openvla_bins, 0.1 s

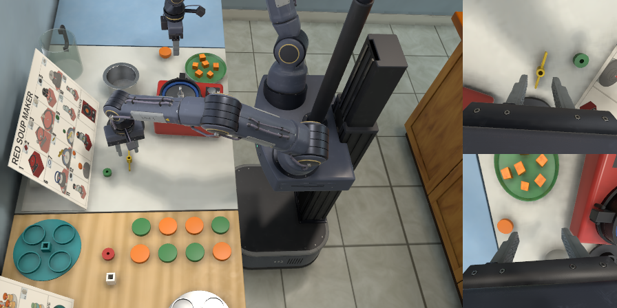R -196 -385 1601, -8 55 83, 15 83 -53, 71. L -330 -13 1462, -8 55 83, -94 23 -24, 41. Base. Camera 2168, 9 -54 -83

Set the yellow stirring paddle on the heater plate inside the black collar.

128 129 130 128 128 128 165 128 128 128 128 128 128 94 128 128 128
